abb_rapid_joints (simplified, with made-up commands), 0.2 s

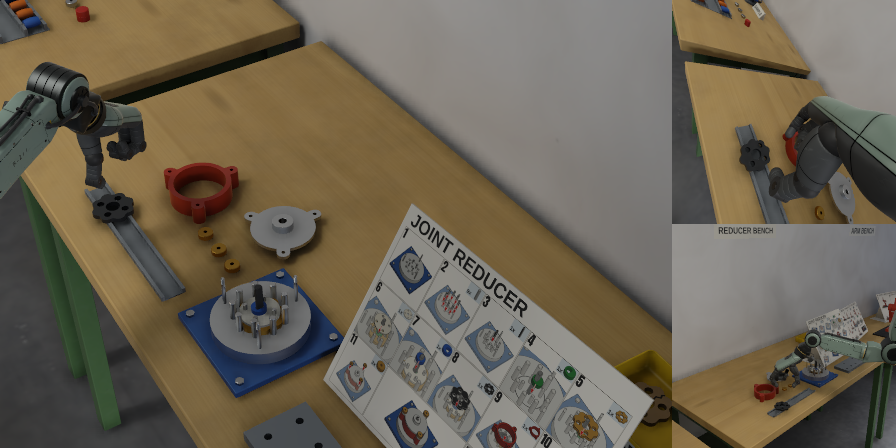R joints -60 4 97 4 -65 -9, 312 469 931, 1 -2 -100, 37 93 -2, 39, tips 20 16 139, 20 96 140, 8 52 89, -13 49 80. Torso joints 825. Base. Camera 616 -888 1975, 4 75 -66, 100 -5 0
MoveAbsJ [-60.1,3.7,97.2,4.5,-65.1,-8.8], v10, fine, tool0;
g_MoveTo 38.5;
Set_thumb [19.6,16.4,138.7];
Set_index [20.0,95.7,140.2];
Set_middle [7.6,52.4,89.3];
Set_ring [-13.4,48.5,79.8];
Set_torso [824.9];
Set_base [0.0,0.0,0.0];

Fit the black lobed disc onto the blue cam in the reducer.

MoveAbsJ [-62.0,4.2,90.4,5.0,-58.1,-8.4], v300, fine, tool0;
g_MoveTo 38.6;
Set_thumb [19.5,16.2,138.7];
Set_index [20.1,95.1,140.3];
Set_middle [7.4,52.4,88.4];
Set_ring [-13.4,48.5,79.9];
